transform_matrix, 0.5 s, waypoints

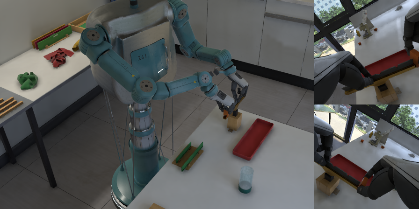R 436 193 172, -7 25 -97, 96 27 0, 10, tips 15 27 124, 15 60 126, 6 44 68. L 404 315 161, 14 -22 -97, -91 -42 -3, 0, tips 14 -40 124, 17 -50 125, 6 -44 66. Base. Camera 1324 -913 1263, -63 49 -60, 64 76 -5
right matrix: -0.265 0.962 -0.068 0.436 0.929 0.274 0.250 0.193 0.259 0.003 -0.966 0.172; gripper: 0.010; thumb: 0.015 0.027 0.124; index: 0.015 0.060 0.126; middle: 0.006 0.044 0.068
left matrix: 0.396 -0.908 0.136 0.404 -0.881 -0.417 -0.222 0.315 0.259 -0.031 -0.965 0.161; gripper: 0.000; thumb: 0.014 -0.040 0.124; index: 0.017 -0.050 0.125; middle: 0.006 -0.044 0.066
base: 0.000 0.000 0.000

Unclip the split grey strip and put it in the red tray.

right matrix: -0.258 0.964 -0.066 0.436 0.931 0.266 0.249 0.193 0.258 0.003 -0.966 0.193; gripper: 0.000; thumb: 0.018 0.055 0.114; index: 0.021 0.032 0.113; middle: 0.007 0.044 0.064
left matrix: 0.398 -0.909 0.128 0.406 -0.881 -0.417 -0.223 0.305 0.256 -0.025 -0.966 0.162; thumb: 0.019 -0.066 0.111; index: 0.023 -0.022 0.110; middle: 0.006 -0.044 0.063
